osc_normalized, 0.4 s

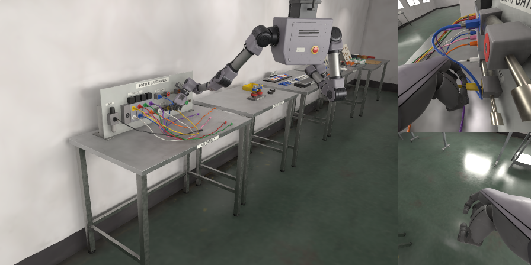R 266 -393 217, 53 -9 -85, -64 -69 -33, 12, tips 15 28 108, 23 65 109, 5 43 74, -11 40 66, -27 38 60. L 386 694 81, 26 33 -91, 87 -48 7, 0, tips 14 -37 108, 21 -53 111, 5 -45 62, -12 -44 56, -28 -40 51. Base. Camera -1803 998 764, 91 -21 -36, -21 -98 2

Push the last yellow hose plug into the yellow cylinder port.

[0.000, 0.000, 0.000, 0.000, 0.000, 0.000, 0.76, 0.000, 0.000, 0.000, 0.000, 0.000, 0.000, 0.000, 0.000, 0.000, 0.000, 0.000, 0.000, 0.000, 0.000, 0.000, 0.039, 0.015, 0.009, 0.000, 0.000, 0.000, 1.00, 0.000, 0.000, 0.000, 0.000, 0.000, 0.000, 0.000, 0.000, 0.000, 0.000, 0.000, 0.000, 0.000, 0.000, 0.000, 0.000, 0.000, 0.000]
